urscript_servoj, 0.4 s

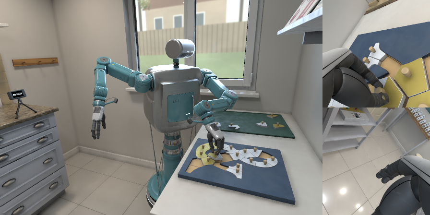R joints 70 147 -90 137 -107 30 -147, 198 -540 122, -5 0 -100, 88 -47 -5, 96, tips 15 -12 123, 21 106 124, 4 106 125. L joints 77 -1 -79 77 26 -89 82, 569 -60 51, 4 -1 -100, -99 -14 -4, 2, tips 15 -35 124, 16 -59 126, 7 -44 65. Torso joints 261. Base. Camera 1211 -623 527, -88 39 -28, 42 91 -4
servoj([1.2199, 2.5569, -1.5725, 2.3945, -1.8651, 0.5183, -2.5607]) # right
rq_move(0) # right
set_thumb([0.015, -0.012, 0.123]) # right
set_index([0.021, 0.106, 0.124]) # right
set_middle([0.004, 0.106, 0.125]) # right
servoj([1.3374, -0.0234, -1.3799, 1.3475, 0.4586, -1.5510, 1.4279]) # left
rq_move(251) # left
set_thumb([0.015, -0.035, 0.124]) # left
set_index([0.016, -0.059, 0.126]) # left
set_middle([0.007, -0.044, 0.065]) # left
set_torso([0.261])
set_base([0.000, 0.000, 0.0000])

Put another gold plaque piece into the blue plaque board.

servoj([1.3230, -0.0303, -1.3881, 1.3345, 0.4452, -1.5384, 1.4334]) # left
rq_move(255) # left
set_thumb([0.016, -0.042, 0.122]) # left
set_index([0.017, -0.052, 0.124]) # left
set_middle([0.007, -0.044, 0.066]) # left
set_base([0.000, 0.000, 0.0001])
